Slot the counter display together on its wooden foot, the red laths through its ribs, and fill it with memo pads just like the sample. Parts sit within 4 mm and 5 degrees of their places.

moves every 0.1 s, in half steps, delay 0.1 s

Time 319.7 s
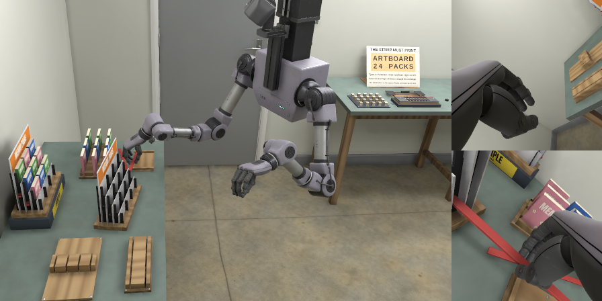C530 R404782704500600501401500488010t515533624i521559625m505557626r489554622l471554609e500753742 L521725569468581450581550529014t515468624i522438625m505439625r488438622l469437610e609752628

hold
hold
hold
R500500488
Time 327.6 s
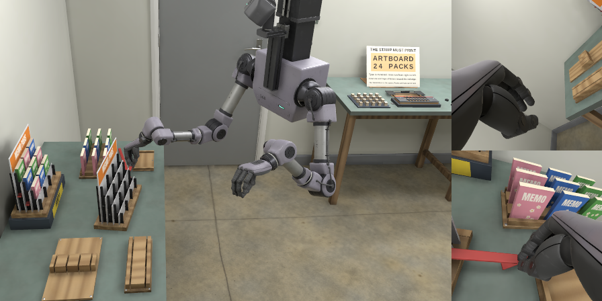C530 R405783697499597474409509540000t515542624i521552625m505550625r489551622l471552609e500751735 L521725569468581450581550530014t515468624i522438625m505439625r488438622l469437610e609752628

R499500452
R499500454
R497500458
R497500466
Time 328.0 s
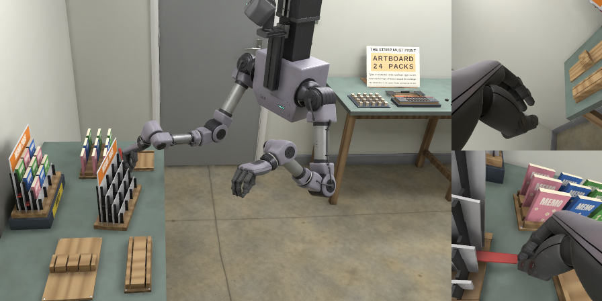C530 R404783687499597474409509540000t515542624i521552625m505550625r489551622l471552609e500748727 L521725569468580450581550530014t515468624i522438625m505439625r488438622l469437610e609752628

R499498472
R499500478
R500500484
R500500488
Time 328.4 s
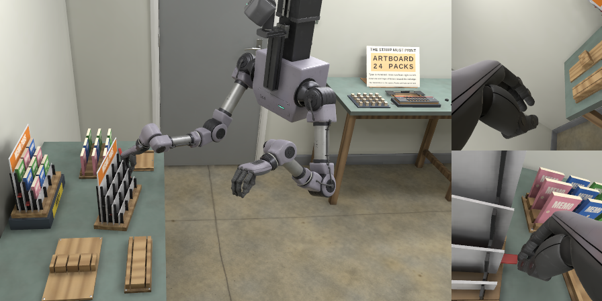C530 R404783681499597474409509540000t515542624i521552625m505550625r489551622l471552609e499745722 L521725569468580450581550530014t515468624i522438625m505439625r488438622l469437610e609752628

hold
hold
hold
R500500496
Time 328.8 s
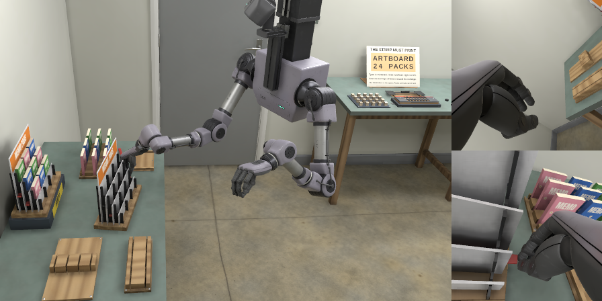C530 R404783679499597474409509540000t515542624i521552625m505550625r489551622l471552609e498744721 L521725569468581450581550529014t515468624i522438625m505439625r488438622l469437610e609752628

R500500492
R500500488
R500500486
R500500488
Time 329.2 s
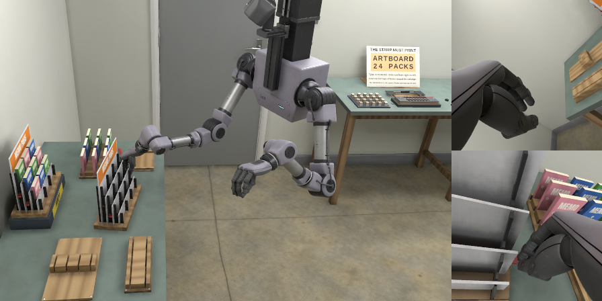C530 R404783677499597474409509540000t515542624i521552625m505550625r489551622l471552609e498744720 L521725569468580450581550529014t515468624i522438625m505439625r488438622l469437610e609752628

R500500492
R500500496
hold
hold
R500490516
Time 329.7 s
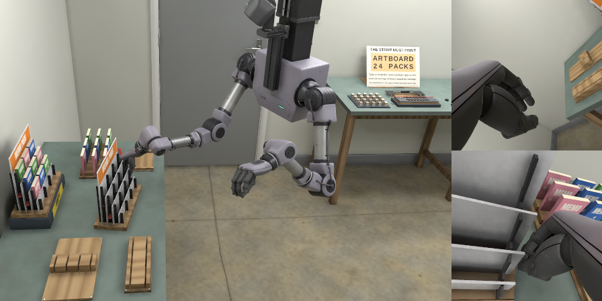C530 R404783676499597474409509540000t515542624i521552625m505550625r489551622l471552609e498743719 L521725569468581450581550529014t515468624i522438625m505439625r488438622l469437610e609752628

R501478530
R501468532
R501462522
R500474510
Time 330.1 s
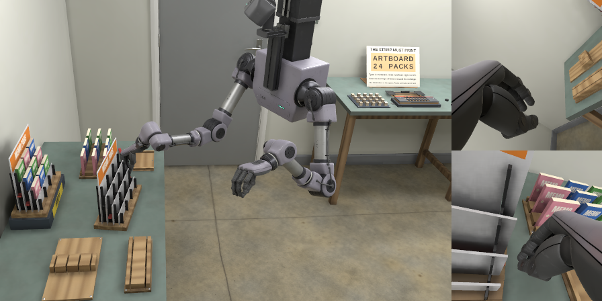C530 R404779680498597474409509540000t515542624i521552625m505550625r489551622l471552609e498744722 L521725569468581450581550529014t515468624i522438625m505439625r488438622l469437610e609752628

hold
hold
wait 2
Rt500498501i500506502m500498499r500499499
Rt500481503i502523504m500489484r501491491l501496498
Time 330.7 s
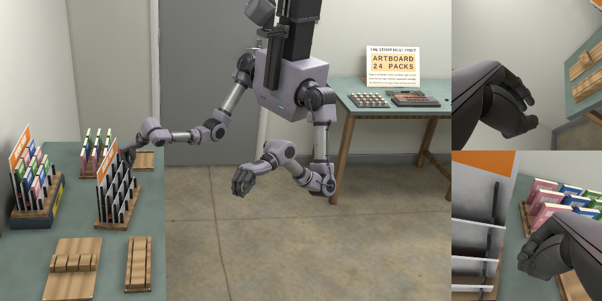C530 R404775682499597474409509540000t515542624i521552625m505550625r489551622l471552609e498745722 L521725569468581450581550529014t515468624i522438625m505439625r488438622l469437610e609752628

Rt499466503i504539502m500487465r501483472l503484486
Rt499459500i504540499m500495456r500488455l503481466
Rt501469497i503528496m500504468r499498459l501490459
Rt501477495i502516496l499501469
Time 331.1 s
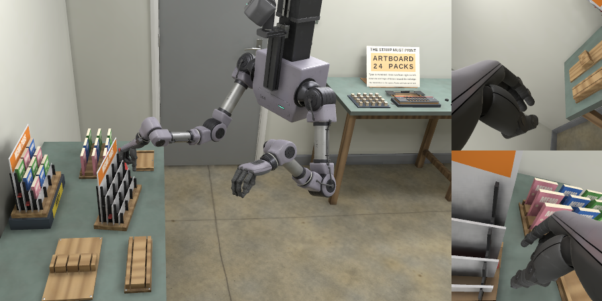C530 R404775682499597474409509540038t514511628i524589628m505537590r490534592l474535592e498745722 L521725569468581450581550529014t515468624i522438625m505439625r488438622l469437610e609752628

Rm500503495
Rt500493498r500502497
Rr500502497l500502498
hold
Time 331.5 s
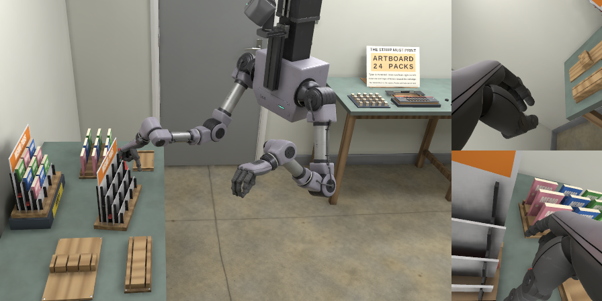C530 R404775682499597474409509540071t515488623i526605624m505543574r489539568l473536561e498745722 L521725569468581450581550529014t515468624i522438625m505439625r488438622l469437610e609752628

hold
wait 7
R496502514502494500500t500505501i500497501
R491506532506484500500t500510502i499491502
R484510559510472500500t500512501i499488501
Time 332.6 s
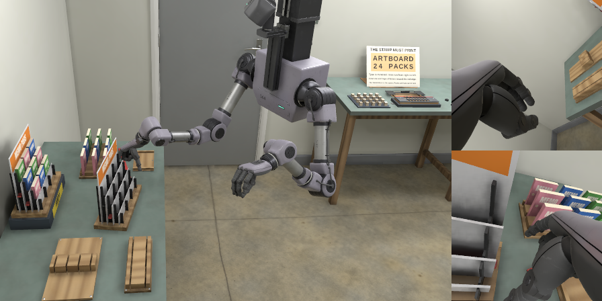C530 R404776684499597476408509537068t515491623i526604625m505543574r489540566l473537560e498745723 L521725569468580450581551529014t515468624i522438625m505439625r488438622l469437610e609752628

R480512577512462502500t500512499i499488500
R479514585512458502500t500511494i499490495
R479518587514458504500t500510490i499490491
R475520589514456506500t500510486i499491487
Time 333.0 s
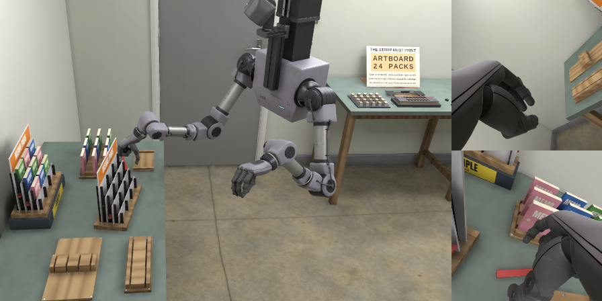C530 R400779701504599485401506510043t515507621i524587623m505543574r489540566l473537560e495749736 L521725569468581450581551529014t515468624i522438625m505439625r488438622l469437610e609752628

R475524585512456506500t500510490i499491489
R472528581512456506500t500510494i499491493
R470528573510460506500t500510498i499490497
R476524557508470506500
